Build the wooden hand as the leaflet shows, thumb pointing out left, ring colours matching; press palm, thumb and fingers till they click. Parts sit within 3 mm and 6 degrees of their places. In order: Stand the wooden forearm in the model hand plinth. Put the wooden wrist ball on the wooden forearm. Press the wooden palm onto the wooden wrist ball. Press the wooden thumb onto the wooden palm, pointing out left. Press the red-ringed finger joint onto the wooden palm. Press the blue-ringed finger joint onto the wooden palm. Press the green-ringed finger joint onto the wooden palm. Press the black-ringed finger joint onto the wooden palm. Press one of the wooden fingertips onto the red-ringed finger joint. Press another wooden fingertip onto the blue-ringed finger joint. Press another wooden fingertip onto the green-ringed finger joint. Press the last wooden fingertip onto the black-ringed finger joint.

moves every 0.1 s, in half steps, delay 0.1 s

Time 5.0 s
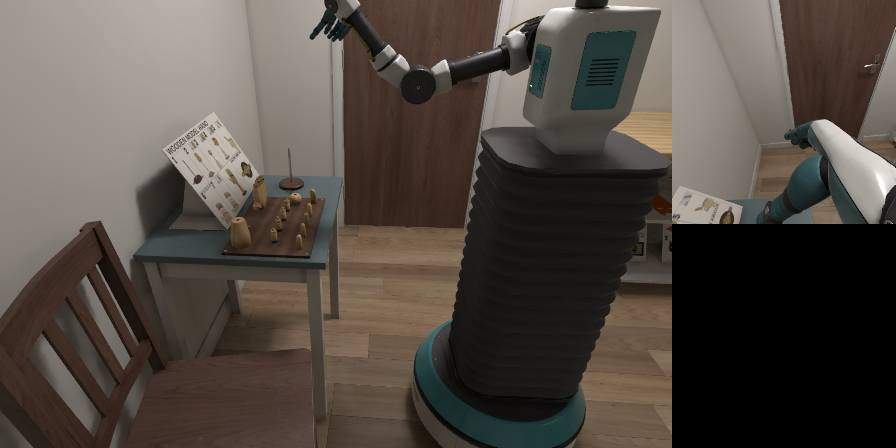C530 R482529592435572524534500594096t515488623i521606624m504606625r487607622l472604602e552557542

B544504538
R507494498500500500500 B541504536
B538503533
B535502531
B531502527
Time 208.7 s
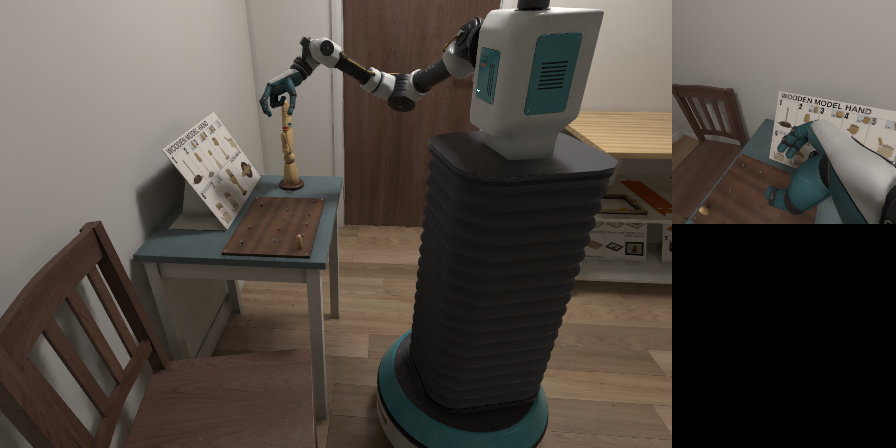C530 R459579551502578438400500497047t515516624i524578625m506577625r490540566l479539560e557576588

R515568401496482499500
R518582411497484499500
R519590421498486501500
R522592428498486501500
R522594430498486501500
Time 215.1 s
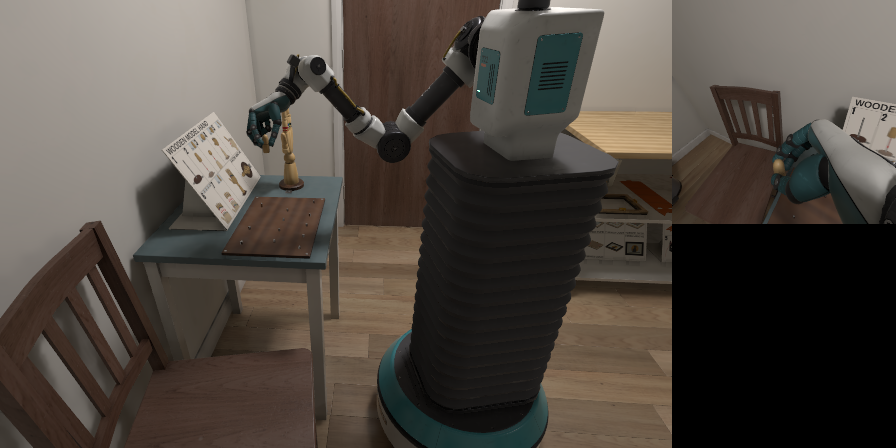C530 R455578503505577436400501494009t515533624i524557625m506557625r490542556l478542551e540592535

R490448595502512499500
R495468604503512501500
R500484609503510501500
R502492608500508500500
R503496610500508500500
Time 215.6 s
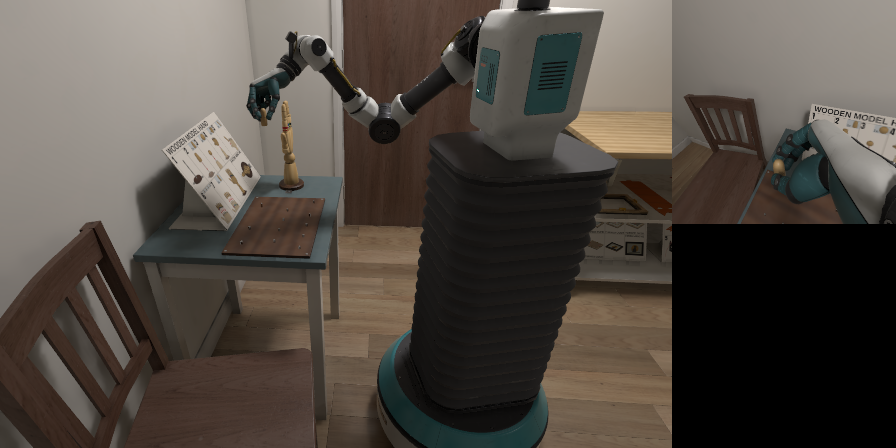C530 R453571527499578437400501502009t515533624i524557625m506557625r490542556l478542551e540585560

R503496610500508500500
R503498610502510499500
R502496608502510499500
R502496606503508501500
R502496608503508501500
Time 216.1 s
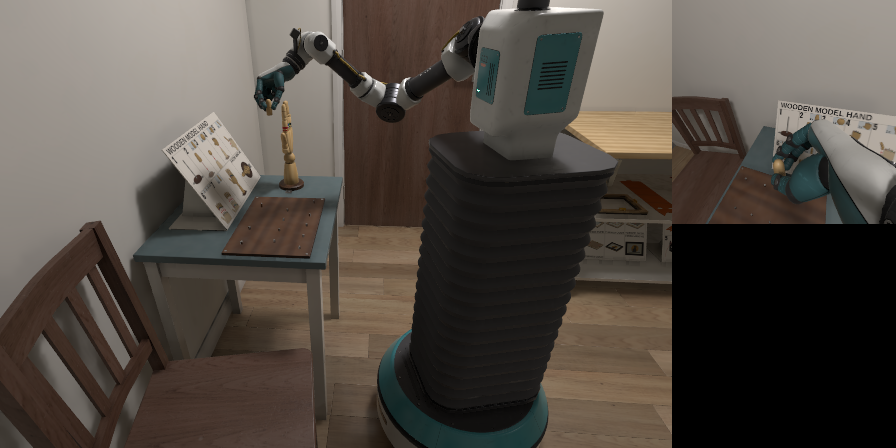C530 R453571554495578438400501510009t515533624i524557625m506557625r490542556l478542551e549575583

R503496610501508502500
R503496610500510500500
R504496608502508499500
R502496608503508501500
R502496608503508501500
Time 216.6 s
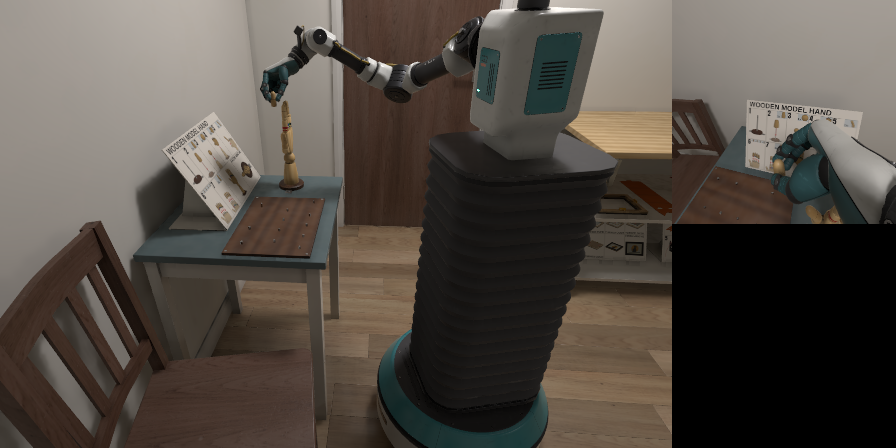C530 R453571580491579439401501516009t515533624i524557625m506557625r490542556l478542551e556564595

R502496608503510501500
R502496608502510499500
R503496610502510499500
R502496608502508499500
R503496597503508501500
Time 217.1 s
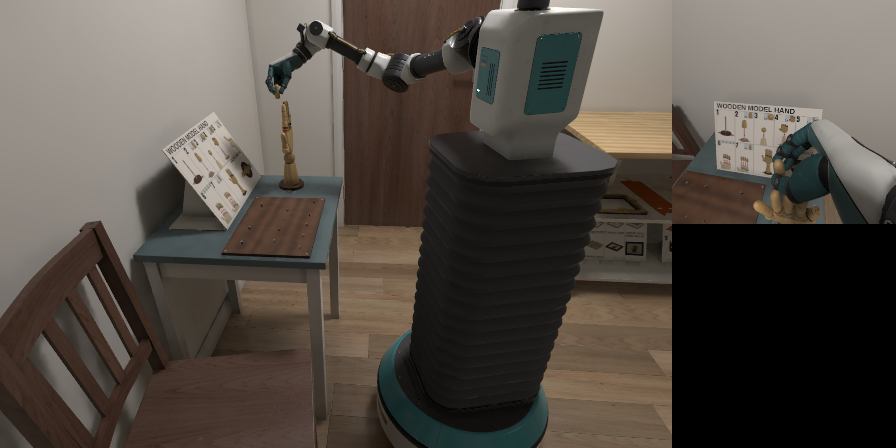C530 R452571607486579441403500523009t515533624i524557625m506557625r490542556l478542551e553557597

R504496580503506501500
R504498553502504499500
hold
R503496503
Rt502514495i497491497
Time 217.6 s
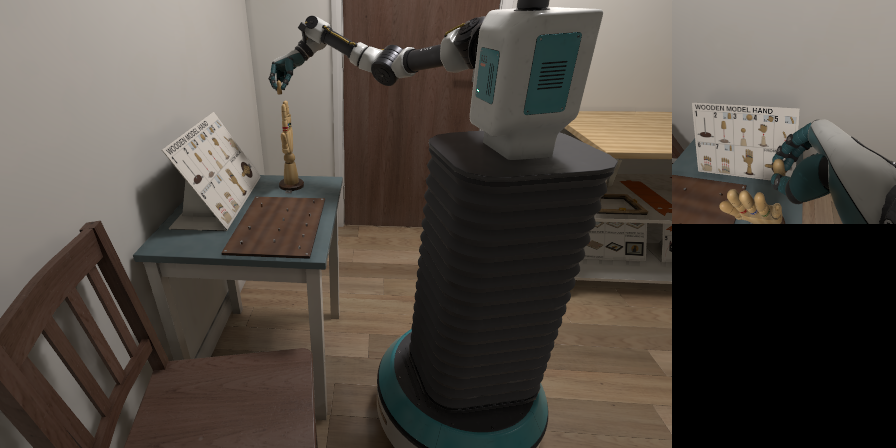C530 R452571619485580442403500526009t515533624i524557625m506557625r490542556l478542551e546551594

hold
hold
hold
R505496494
R506496494
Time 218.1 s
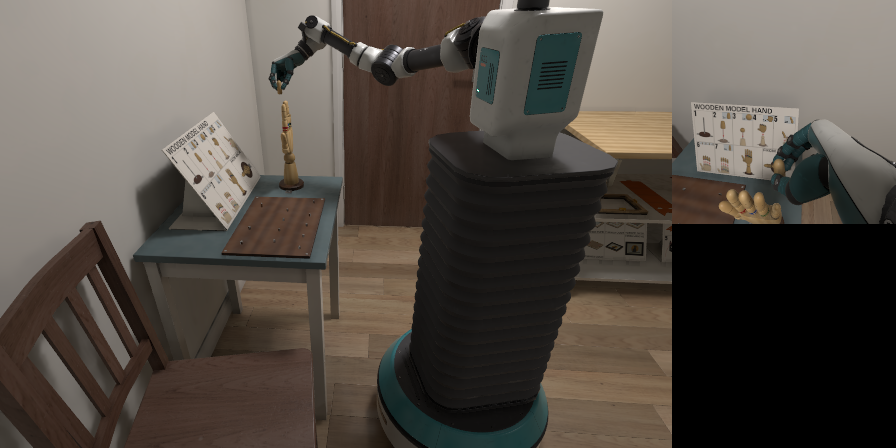C530 R452571619485580442403500526009t515533624i523557626m506557625r490542556l478542551e546551594

hold
hold
hold
R515514493
R526532490503500501500
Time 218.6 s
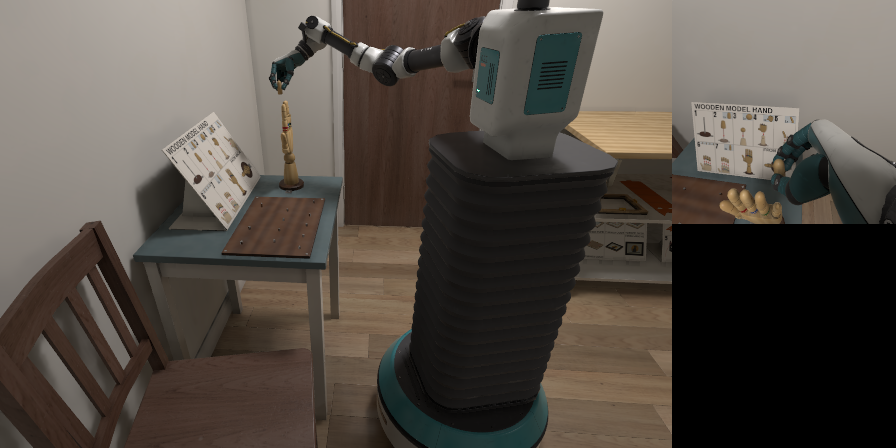C530 R452572619484580442403500526009t515533624i523557626m506557625r490542556l478542551e548552595

R536550489
R536552489503500501500
R524548490502500499500
R512540492
R505530494
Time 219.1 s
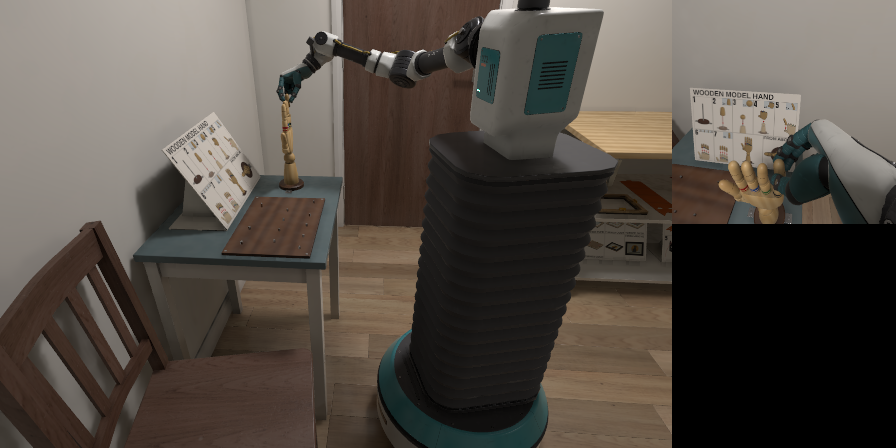C530 R458584617484581444403500526009t515533624i523557626m506557625r490542556l478542551e561556601

R503522495
R503514497
R503510497
R503508495
hold
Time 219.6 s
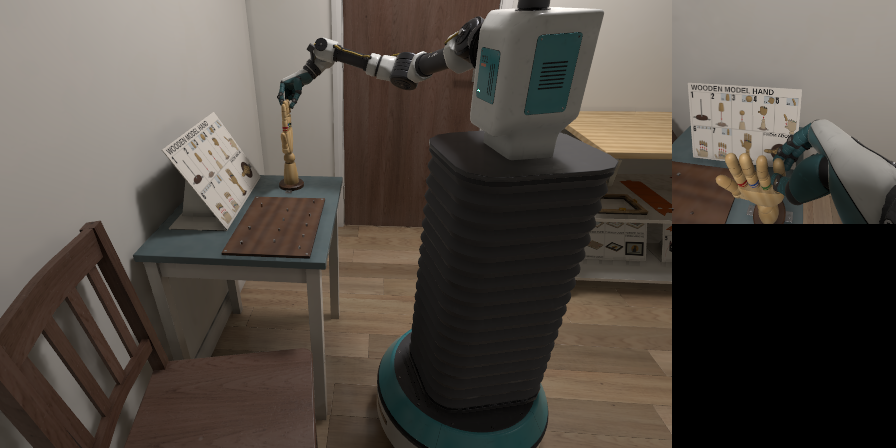C530 R458587617484581444403499526009t516533624i523557626m506557625r490542556l478542551e561557601

hold
Rt500514496i499491497
hold
R502506493t500521493i498488495m500491496
R501506491t500524491i497486494m500490495r500501500
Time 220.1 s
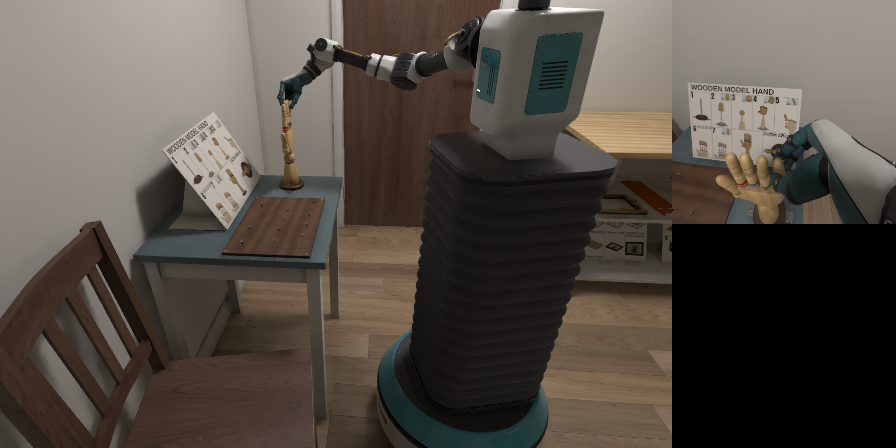C530 R458587617484581444404499526009t516533624i524557626m506557625r490542556l478542551e561558601

R501510489t500525490i497485494m500489495
R501512489498500501500i497486494
R501516489
R502518493
R500518494
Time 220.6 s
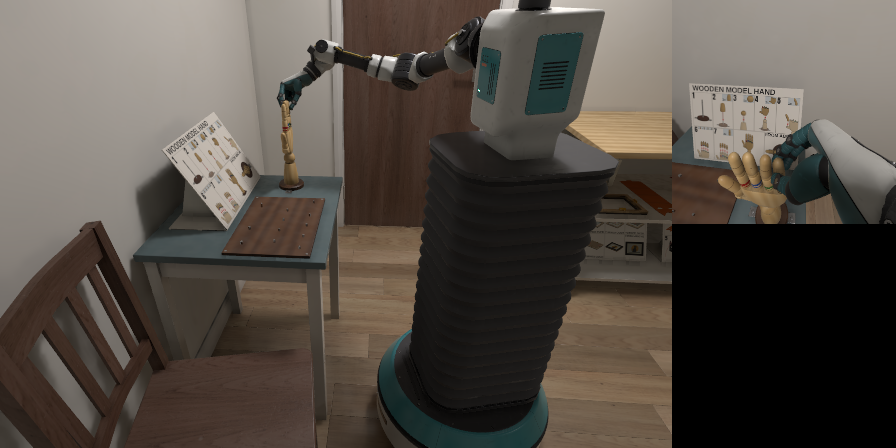C530 R458588616483581443404499526008t515533624i525556625m507557625r490543556l478542551e562558601

R500514494
R501508496
R503500497
R502496499
R502492499
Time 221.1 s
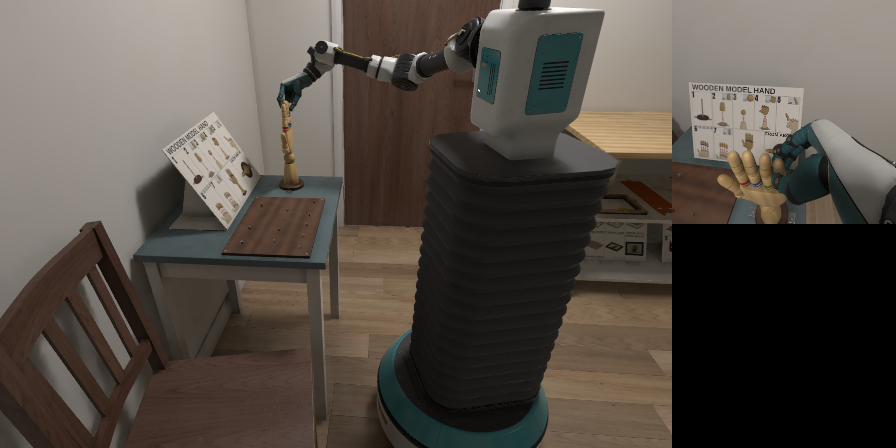C530 R458589616484581443403499526008t515533624i525556625m507558625r490543556l478542551e562558601

R502492499
R503492497
Rt503524491
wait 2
Rt501513496i498493497m499494497
Rt500501500i500500501m500499500
Rt500498500i500502500m500502500
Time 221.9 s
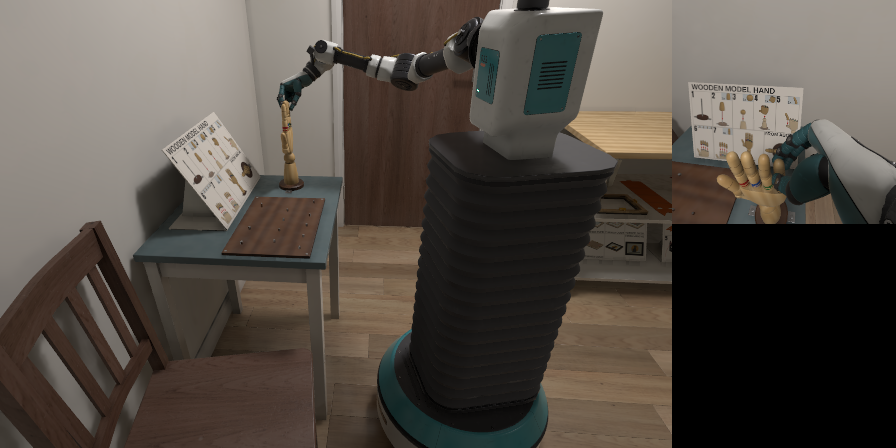C530 R458588616484581443403499526009t514533624i525556625m507558625r490543556l478542551e562558601

Rt500496500i500504500m500505500
Rt500490500i501515500m500512500r500499502l500499501
Rt501477499i500525498m500524499r500500504l501497503
Rt501480500i499524499m500523500r500499504l501498505
Ri498514500m499515500
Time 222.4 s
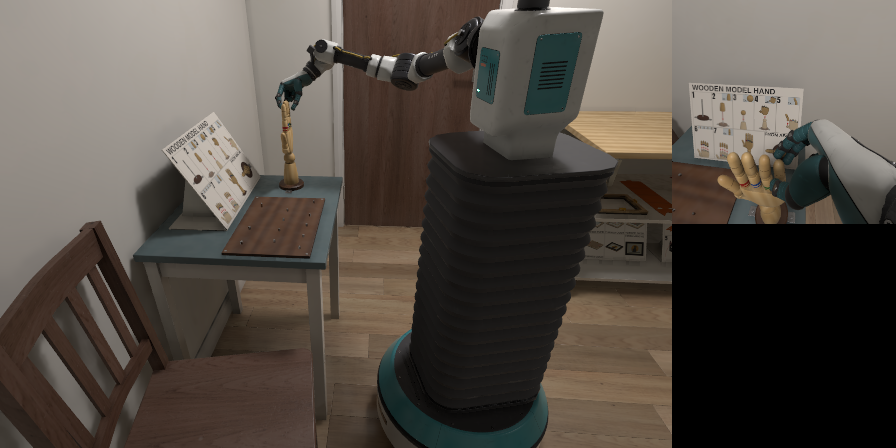C530 R458588616484581443403499526043t515517624i525575625m507575625r490543559l478540553e562558601

Rt500496500m499505500r500497504l500500502
Rr500498504l500500502
Rr500499504
Rr500500502l500500502
Rr500500502
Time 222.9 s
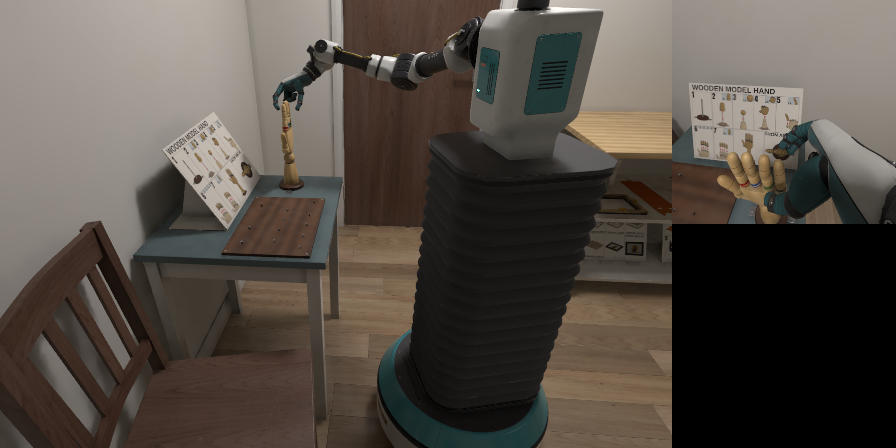C530 R458588616484581443403499526061t515509624i524585626m506585625r490540565l478539558e561558601

Rl500500502
R503484497l501500502
R503466497
R505442503
R505428511498500501500
R506422525496500501500
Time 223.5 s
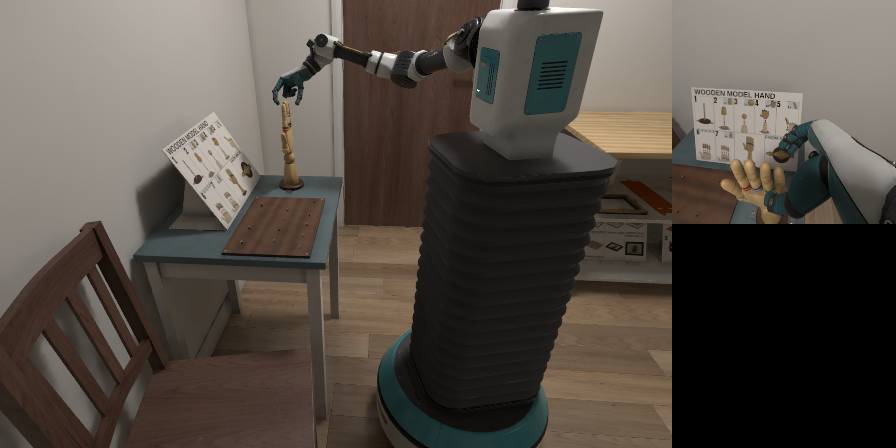C530 R458580617484580443403499526060t515509624i524585626m506585625r490540566l479539560e561555602

R507426537492500502500
R509438541492500500500
R507450537492500500500
R505464522
R504480507498500501500
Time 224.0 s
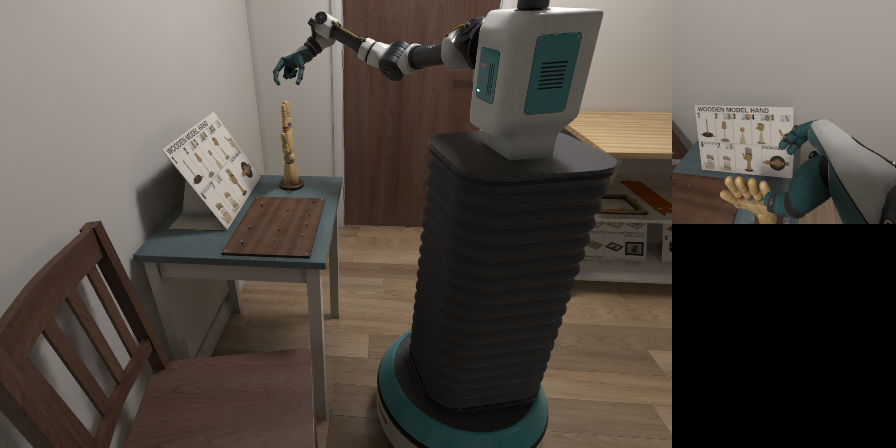C530 R459566626483576438403500526060t515509624i524585626m506585625r490540566l479539560e550547598

hold
hold
hold
hold
hold
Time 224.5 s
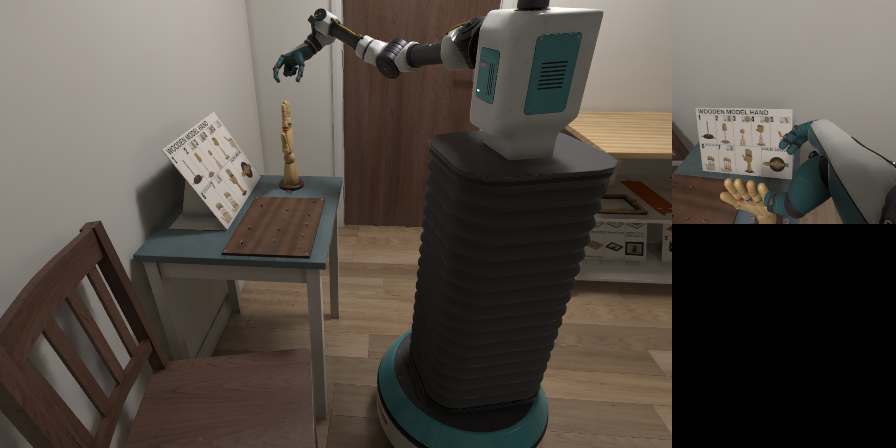C530 R459566626483576438404500526060t515509624i524585626m506585625r490540566l479539560e550547598

hold
hold
hold
hold
hold
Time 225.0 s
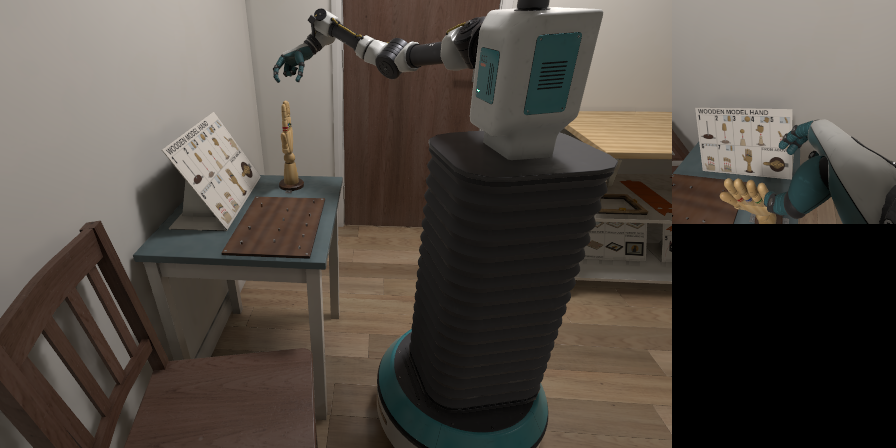C530 R459566626483577438404500526060t515509624i524585626m506585625r490540566l479539560e550547598

done
